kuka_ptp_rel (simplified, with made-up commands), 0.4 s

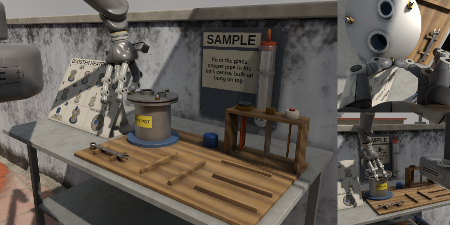R joints -67 59 -52 93 28 59 147, 591 281 181, 10 -14 -98, -94 -34 -5, 5, tips 0 -17 159, 30 106 170, 0 11 160, -30 107 170. Torso joints 905. Base. Camera -30 -565 385, 67 70 -26, 72 -69 0

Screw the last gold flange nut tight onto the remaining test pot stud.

PTP_REL {A1 3.46, A2 -3.68, A3 8.04, A4 -0.52, A5 -11.91, A6 -4.93, A7 -29.50}
GRIP(13.2)
SET_thumb({thumb_x 0.0, thumb_y -3.3, thumb_z 0.1})
SET_index({index_x 0.0, index_y 1.0, index_z -0.3})
SET_middle({middle_x 0.0, middle_y 2.9, middle_z 0.2})
